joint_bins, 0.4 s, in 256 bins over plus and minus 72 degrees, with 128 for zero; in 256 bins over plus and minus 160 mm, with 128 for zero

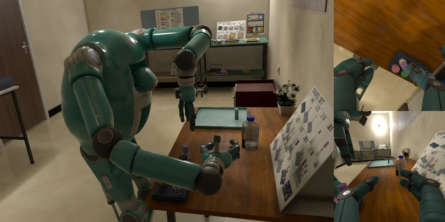R joints 41 46 -26 56 142 -86 -12, 495 -219 138, 1 100 -6, 100 -1 -1, 45, tips 0 -32 145, 12 31 147, -12 30 146. L joints 107 15 -83 89 95 -82 -145, 357 -121 174, -1 2 -100, 51 -86 -3, 70, tips 0 44 145, 12 -43 147, -12 -43 147. Torso joints 472. Base. Camera 627 -1092 587, -32 88 -34, 95 31 -8

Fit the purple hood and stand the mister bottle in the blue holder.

128 128 128 128 128 128 128 91 128 128 128 128 128 128 128 128 128 127 135 128 136 127 128 129 142 128 128 128 128 128 128 128 128 128 128 128 128 128
